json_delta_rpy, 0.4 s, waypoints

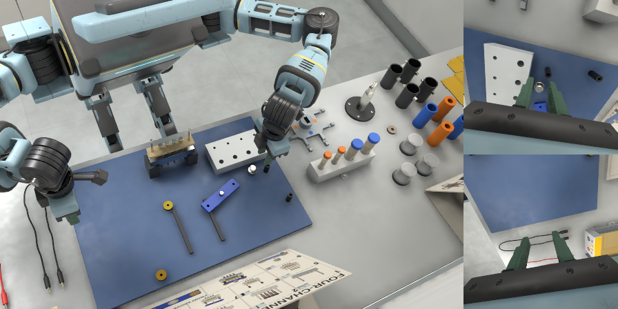R 486 -315 181, 0 0 -100, 100 -9 0, 42. L 517 207 83, -1 -1 -100, 100 -9 -1, 28. Base. Camera 943 -278 1066, -41 34 -85, 50 86 11

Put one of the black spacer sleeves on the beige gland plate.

{"right": {"position": {"x": -0.1, "y": 0.0, "z": 0.0}}, "left": {"position": {"x": 15.6, "y": 8.1, "z": -19.6}, "rotation": {"roll": 0.0, "pitch": -0.6, "yaw": -0.1}}, "base": {"forward": -0.1, "left": 0.2, "turn_left": 0.0}}
